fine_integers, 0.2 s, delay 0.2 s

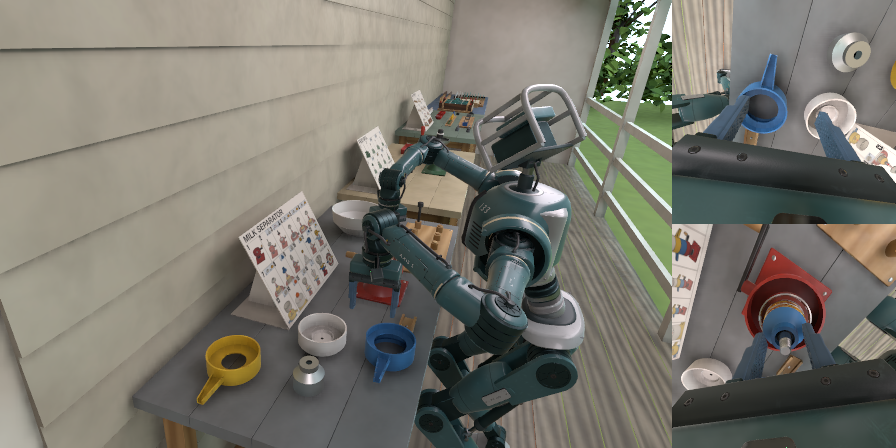R 398 -2 900, 1 0 -100, -71 -70 0, 46. L 332 400 923, 0 0 -100, 100 2 0, 85. Base. Camera 154 1232 1497, 29 -87 -40, -94 -33 4
39779,-228,89956,28952,-12178,130,4574,33217,40006,92325,-21939,-22440,20,8461,0,0,0

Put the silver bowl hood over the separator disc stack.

39775,-348,92707,28952,-12178,149,4568,35293,41462,90652,-21940,-22439,20,9461,0,1,0
